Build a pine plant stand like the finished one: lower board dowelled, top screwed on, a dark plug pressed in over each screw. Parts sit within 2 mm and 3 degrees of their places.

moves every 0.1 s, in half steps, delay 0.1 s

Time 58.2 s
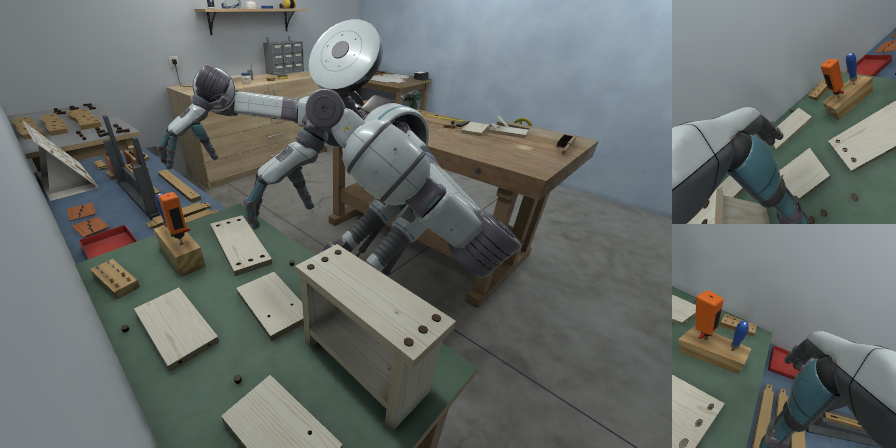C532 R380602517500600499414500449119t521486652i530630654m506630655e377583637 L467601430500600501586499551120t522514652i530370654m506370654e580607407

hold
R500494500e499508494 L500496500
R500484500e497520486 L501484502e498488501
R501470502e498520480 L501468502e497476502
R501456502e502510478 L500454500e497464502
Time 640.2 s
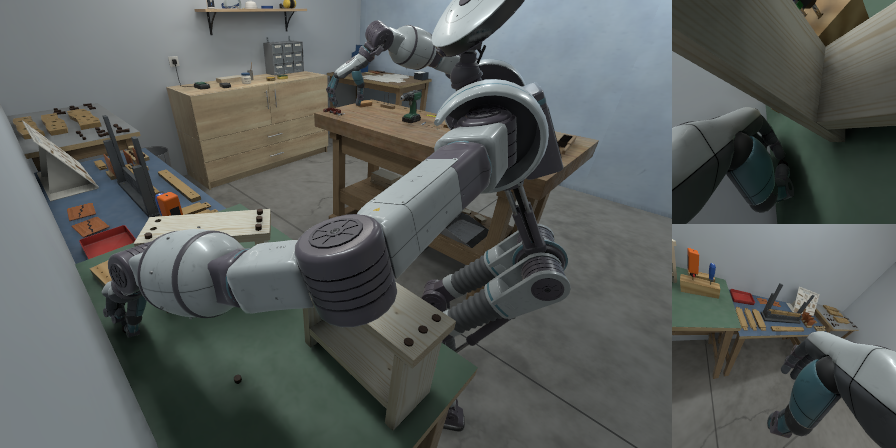C532 R508575603499600499400500506069t521513653i530603655m506603655e633553651 L376659389481595475577499437000t524457633i527427635m509445593e504571340

Lt500501499i500501499
Lt500498498i500502498m500501497
Lm500501496
Lt501496499i501503499m500501496
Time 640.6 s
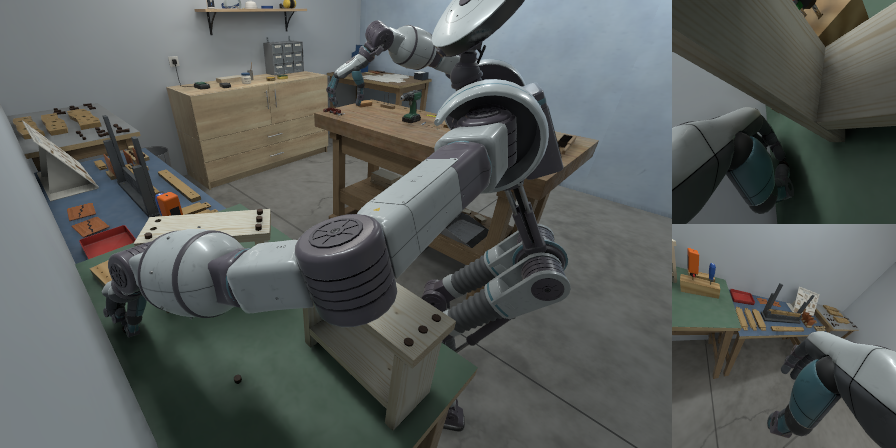C532 R508575603499600499400500506069t521513653i530603655m506603655e633553651 L376659389481595475577499437000t524458633i527428635m509446591e504571340

Lm500500496
Lm500500496
Lm500500496
Lt500498499i500502499m500500498
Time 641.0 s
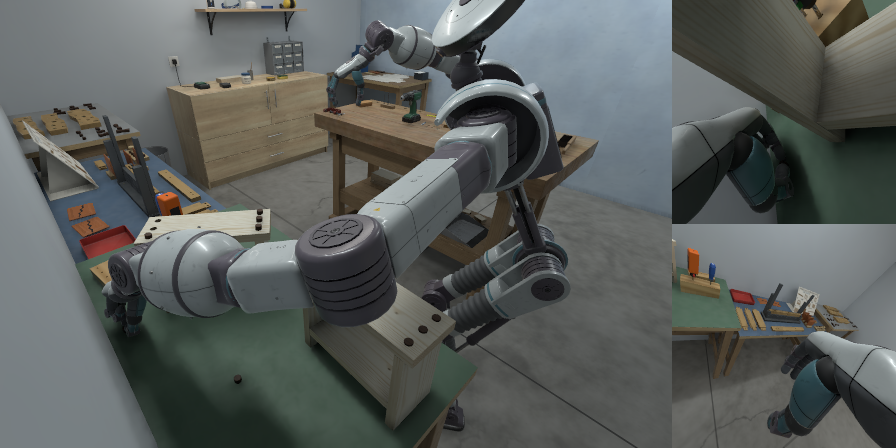C532 R508575603499600499400500506069t521513653i530603655m506603655e633553651 L376658389481595475577499437000t524457633i527428635m509446585e504571340

Lt500499500i500501500m500500502
Lt500501500i500499500
hold
Lt500502500i500498500
Lt500504500i499496500m500500502
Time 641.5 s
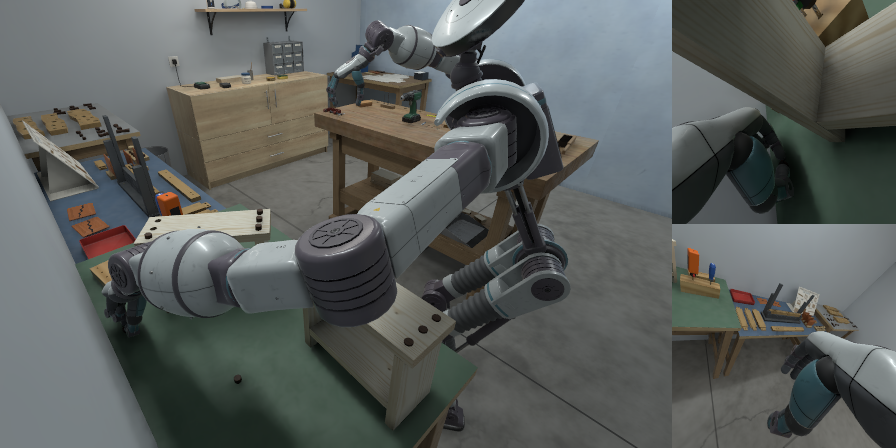C532 R508575603499600499400500506069t521513653i530603655m506603655e633553651 L376659389481595475577499437003t524459633i527426636m509446587e504571340

Lt500507500i499493500m500500504
Li499494500m500500504
Li499496500
Lt500501500m500499502
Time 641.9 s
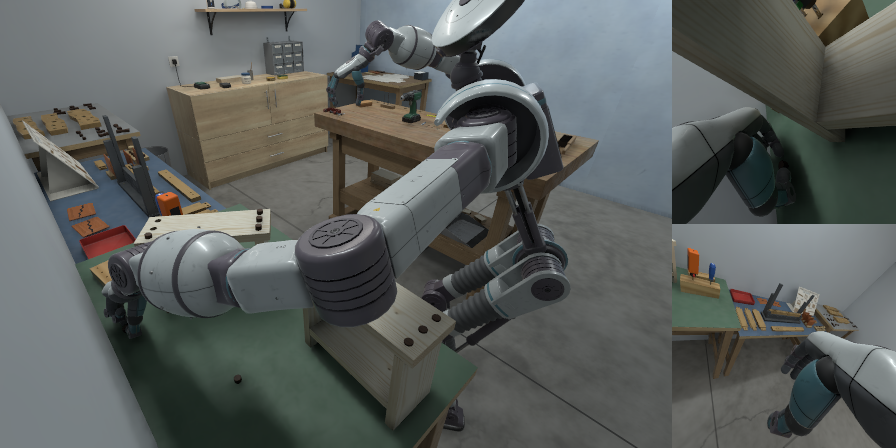C532 R508575603499600499400500506069t521513653i530603655m506603655e633553651 L376659389481595475577499437013t524465633i526419636m509445593e504571340

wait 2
L499502498
L498502497
L498504497
L497504495
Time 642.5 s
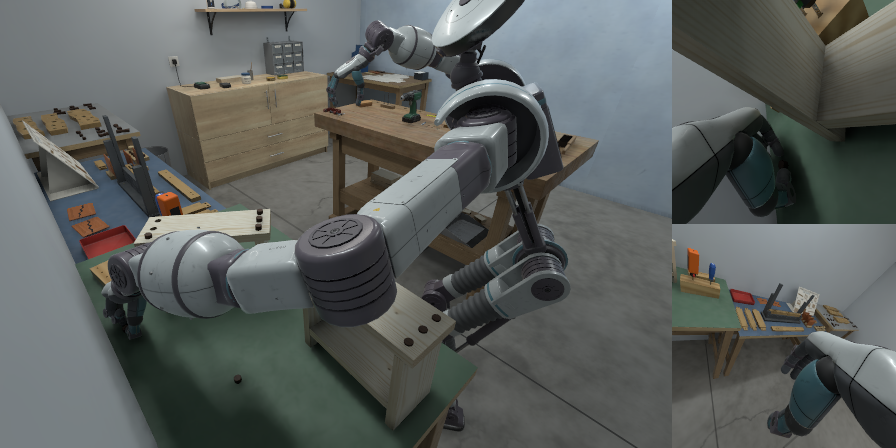C532 R508575603499600499400500506069t521513653i530603655m506603655e633553651 L376659388481595475577499437013t524465633i526419636m509445593e504571340

hold
L498502497
hold
hold
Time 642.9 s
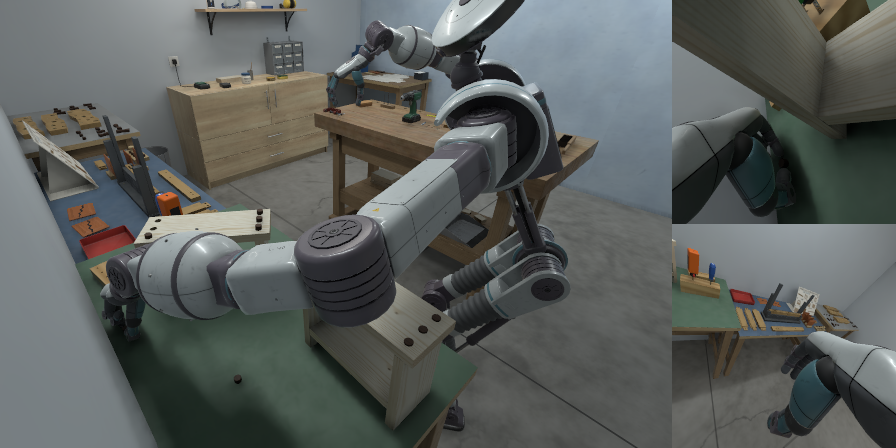C532 R508575603499600499400500506069t521513653i530603655m506603655e633553651 L375659387481595475577499437013t524465633i526419636m509445593e503571341

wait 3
Lt500496500i500504500
Lt500495500i501505500
Li501505500
Li501505500
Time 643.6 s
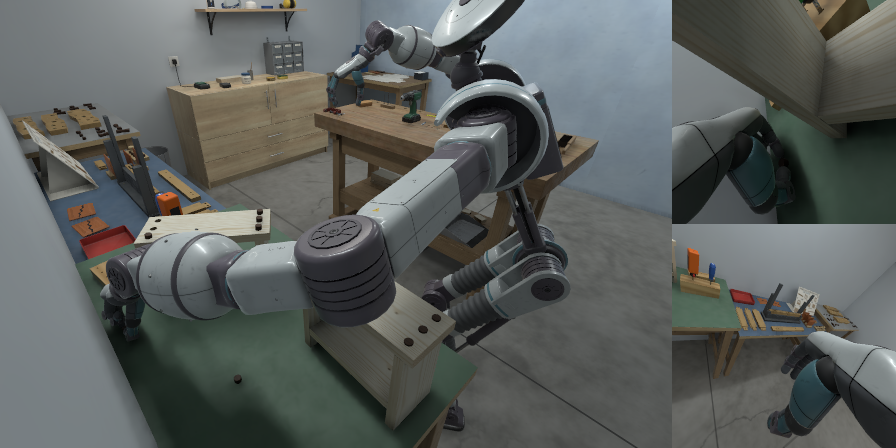C532 R508575603499600499400500506069t521513653i530603655m506603655e633553651 L375660388481595475577499437006t524460633i527424636m509445593e503571341

Lt500499500i500505500
Lt500498500i500505500
Lt500501500i500501500
Lt500499499i500502499m500500499
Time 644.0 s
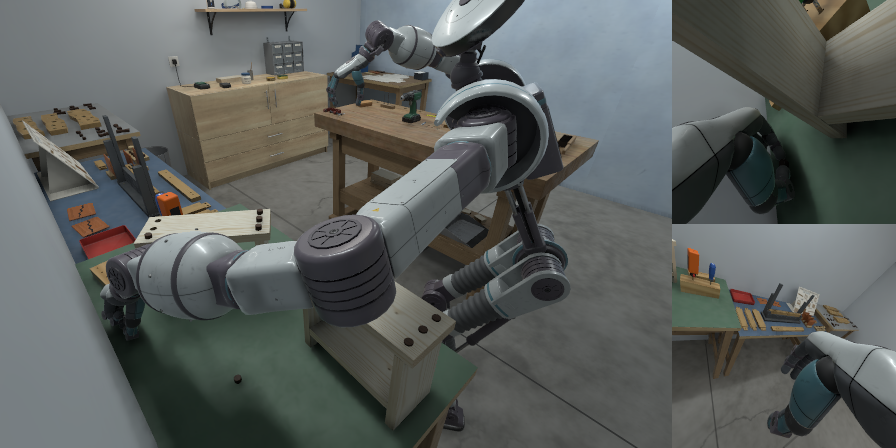C532 R508575603499600499400500506069t521513653i530603655m506603655e633553651 L375659388481595475577499437004t524460634i527428636m509445593e503571341

Lt501497498i501503498m500501496
hold
Lt501496499i501504499m500500496
Lt500496499m500500496
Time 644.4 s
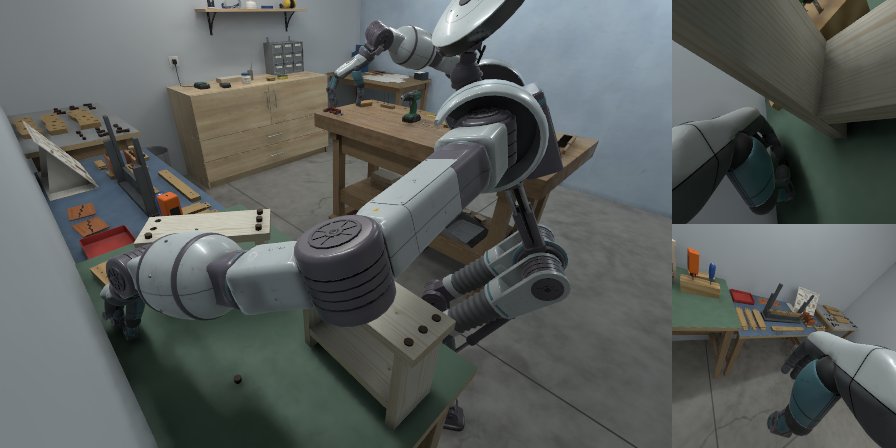C532 R508575603499600499400500506069t521513653i530603655m506603655e633553651 L375660387481595475577499437002t524459633i527428635m509446589e503571341

Lm500500496
Li500503498m500500496
hold
Lm500500497
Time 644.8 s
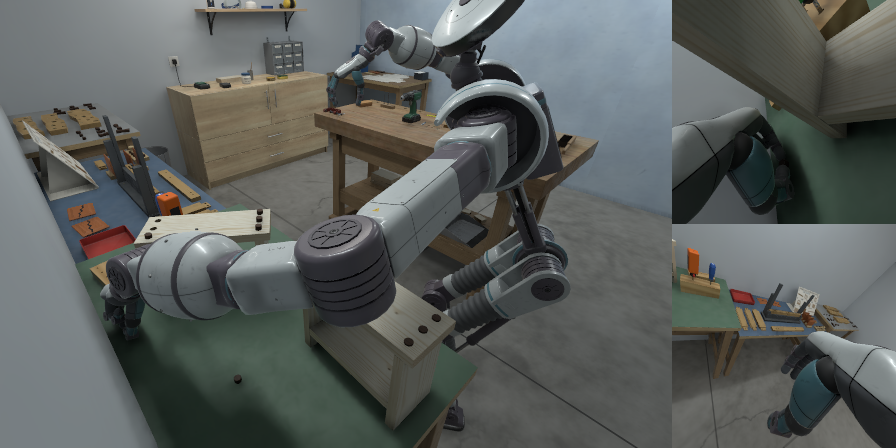C532 R508575603499600499400500506069t521513653i530603655m506603655e633553651 L375659387481595475577499437002t524459633i527429635m509446584e503571341

hold
Lm500499498
hold
L500498500
L500494500
L500488500
